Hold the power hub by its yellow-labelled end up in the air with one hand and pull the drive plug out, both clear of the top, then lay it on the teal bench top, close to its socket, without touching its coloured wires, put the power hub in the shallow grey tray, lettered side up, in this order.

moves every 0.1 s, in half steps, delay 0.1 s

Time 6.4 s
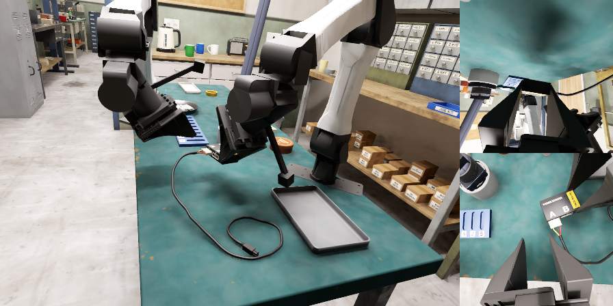C525 R487560398548585523548497412042 L505568388455571554416487447044

R521500484500500497500 L494482508498520504500
L493490504500510503500
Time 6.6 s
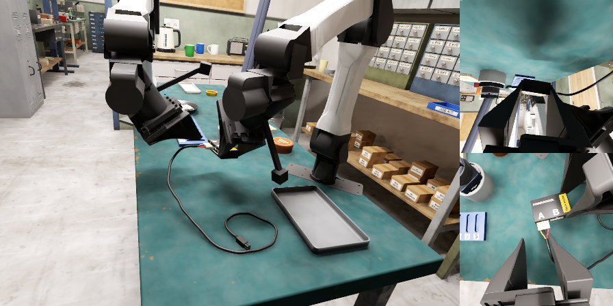C525 R489560396548585523548497412042 L505567388459571556412485454044

hold
R503502500
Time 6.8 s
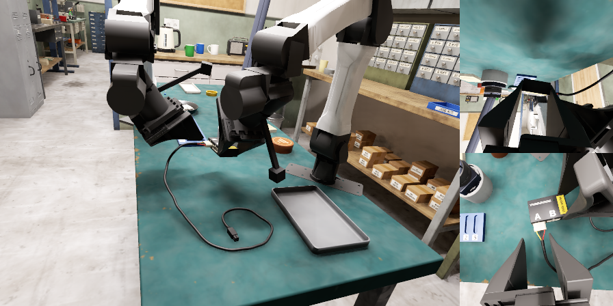C525 R490560395549584523548496412042 L505566389461571558411485458044

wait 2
R506504500
R511506501500500500500
